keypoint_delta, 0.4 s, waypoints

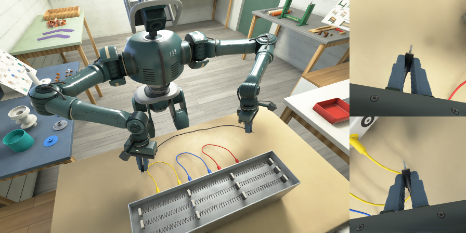R -144 606 305, -4 96 -27, -98 1 19, 12. L 322 607 484, 22 96 -16, -61 0 -79, 11. Base. Camera 696, -2 73 69, 100 3 0

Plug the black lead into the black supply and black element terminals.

R491510452515499511538499491 L468509432480499499477500468
